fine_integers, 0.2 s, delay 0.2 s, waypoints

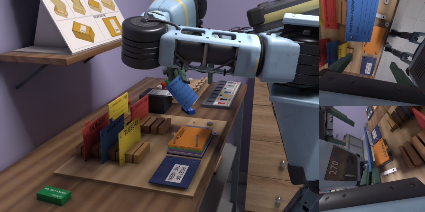R 408 -163 1033, -45 76 -47, 73 1 -68, 4. L 336 20 1091, 0 0 -100, -100 0 0, 110. Base. Camera 73 1080 1357, 31 -90 -31, -95 -32 0
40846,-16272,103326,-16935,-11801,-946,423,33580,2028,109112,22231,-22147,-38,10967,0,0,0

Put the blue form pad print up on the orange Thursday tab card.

38941,-14585,104299,-16403,-9614,1635,0,33580,2033,109119,22219,-22097,-152,10967,-36,-35,-1
